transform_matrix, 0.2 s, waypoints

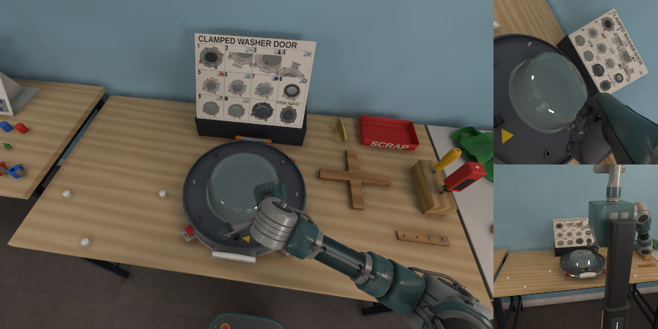R 416 -17 977, 12 -22 -97, 95 32 5, 1, tips 18 34 106, 19 56 108, 6 43 70, -10 41 63, -21 39 57. Base. Camera 124 6 1603, 56 7 -82, 13 -99 0
matrix: -0.298 0.946 0.124 0.416 0.923 0.319 -0.217 -0.017 -0.245 0.050 -0.968 0.977; gripper: 0.001; thumb: 0.018 0.034 0.106; index: 0.019 0.056 0.108; middle: 0.006 0.043 0.070; ring: -0.010 0.041 0.063; little: -0.021 0.039 0.057
base: 0.000 0.000 0.000

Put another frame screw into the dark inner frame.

matrix: -0.432 0.889 0.152 0.412 0.871 0.455 -0.187 0.050 -0.236 0.052 -0.970 0.976; gripper: 0.000; index: 0.019 0.054 0.107
